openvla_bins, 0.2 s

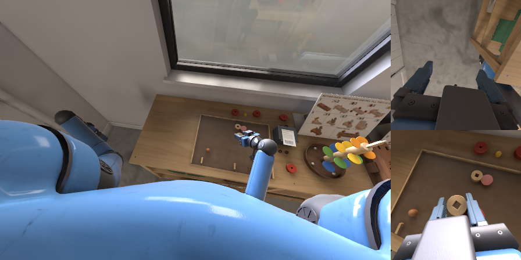R 266 30 777, -20 -21 96, 95 -26 15, 42. L -605 51 806, 0 48 88, 99 13 -7, 94. Base. Camera 1650, 0 -48 -88

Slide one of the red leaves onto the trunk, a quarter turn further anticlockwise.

168 123 105 128 142 155 88 128 128 128 128 128 128 255 128 128 128
